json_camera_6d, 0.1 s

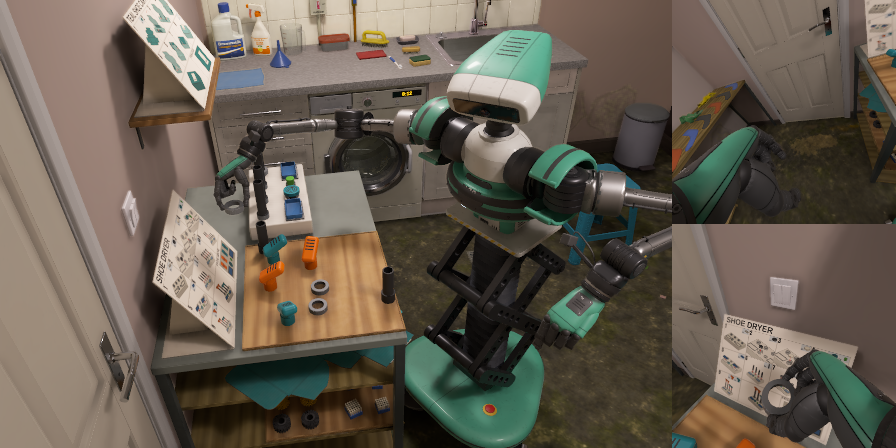R -288 -56 1557, 14 99 5, -98 15 -13, 32, tips 15 14 124, 15 78 126, 6 44 69, -10 41 61, -21 40 55. L 441 235 1151, -7 71 71, 80 -39 47, 29, tips 15 -16 125, 15 -77 126, 7 -44 74, -10 -41 66, -21 -39 59. Base. Camera 1118, -6 -81 -58
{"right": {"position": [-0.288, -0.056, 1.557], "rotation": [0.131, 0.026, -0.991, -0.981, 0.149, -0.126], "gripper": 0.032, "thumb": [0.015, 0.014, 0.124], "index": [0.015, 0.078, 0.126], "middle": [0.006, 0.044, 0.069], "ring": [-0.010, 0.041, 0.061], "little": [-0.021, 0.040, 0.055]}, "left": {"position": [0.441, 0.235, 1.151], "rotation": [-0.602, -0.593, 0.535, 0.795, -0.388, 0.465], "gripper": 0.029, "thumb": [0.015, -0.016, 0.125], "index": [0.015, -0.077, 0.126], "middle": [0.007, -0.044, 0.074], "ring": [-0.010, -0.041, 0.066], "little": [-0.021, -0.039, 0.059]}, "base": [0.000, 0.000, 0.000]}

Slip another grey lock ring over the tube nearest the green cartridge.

{"right": {"position": [-0.287, -0.055, 1.554], "rotation": [0.132, 0.027, -0.991, -0.981, 0.149, -0.127], "gripper": 0.017, "thumb": [0.015, 0.018, 0.124], "index": [0.016, 0.073, 0.125], "middle": [0.006, 0.044, 0.069], "ring": [-0.010, 0.041, 0.061], "little": [-0.021, 0.040, 0.056]}, "left": {"position": [0.442, 0.237, 1.150], "rotation": [-0.602, -0.594, 0.533, 0.795, -0.389, 0.465], "gripper": 0.029, "thumb": [0.015, -0.016, 0.125], "index": [0.015, -0.077, 0.126], "middle": [0.007, -0.044, 0.074], "ring": [-0.010, -0.041, 0.066], "little": [-0.022, -0.039, 0.059]}, "base": [-0.013, -0.029, -0.065]}
